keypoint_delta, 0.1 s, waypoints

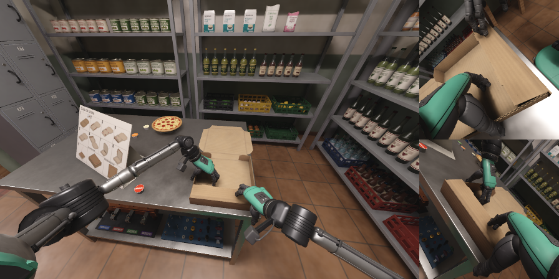R 129 503 254, -7 98 18, -34 -19 92, 88, tips 15 -5 124, 24 99 126, 6 98 126, -10 41 66, -21 39 60. L -32 543 399, -17 99 2, -98 -17 10, 86, tips 15 5 125, 24 -98 125, 6 -94 125, -10 -42 60, -22 -40 55. Base. Head 7 35. Camera 1418, 0 61 79, 100 0 0

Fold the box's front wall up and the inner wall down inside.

R478513489477503525554486525t500500500m499496501r500500500l500500500 L500509500502498498492499499t500497501i499500501m500499500r500501502l501500501 B501500500 E499499
